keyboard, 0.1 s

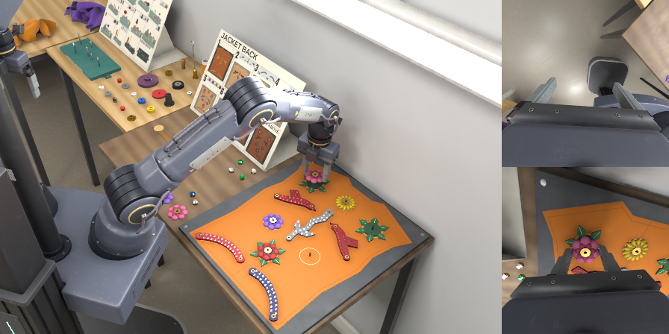R 190 1029 1096, 0 100 0, 83 0 -56, 54. L -667 827 1230, 0 100 0, 96 0 -29, 110. Base. Camera 1086, 0 68 74, 100 0 0

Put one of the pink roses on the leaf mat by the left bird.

R> f3 x10
